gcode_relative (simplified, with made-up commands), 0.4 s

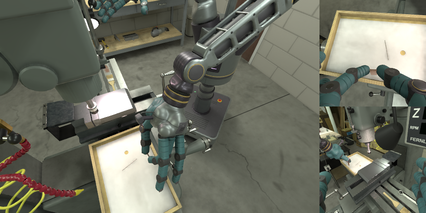R 539 -411 1366, 92 26 -28, 23 -96 -13, 202, tips 0 -119 232, 37 116 235, 0 116 235, -37 116 235. L 993 5 1088, 51 -14 -85, -44 -89 -12, 14, tips 0 24 231, 37 -124 232, 0 -19 235, -37 -125 232. Camera 1185 169 1671, -54 -32 -77, -49 87 -2

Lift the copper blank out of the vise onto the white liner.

T1 G91 G1 X0.2 Y0.2 Z-0.1
T2 G91 G1 X26.5 Y-4.8 Z-17.4 A0.5 B0.9 C0.2 S0.0
